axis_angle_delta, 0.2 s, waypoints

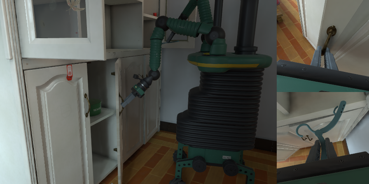R 391 -567 1032, 53 -10 -84, -22 -98 -3, 17. L 573 302 657, 66 31 -68, 42 -91 0, 11. Base. Camera 207 1498 1031, 22 -95 -23, -98 -22 0

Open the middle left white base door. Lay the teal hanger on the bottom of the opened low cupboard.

right position: -2.2 3.8 0.5; rotation: 0.32 0.80 -0.51 7.9; gripper: 0.0
left position: -4.8 -2.2 -0.1; rotation: -0.09 0.10 0.99 8.1; gripper: 0.0
base: 0.0 0.0 0.0
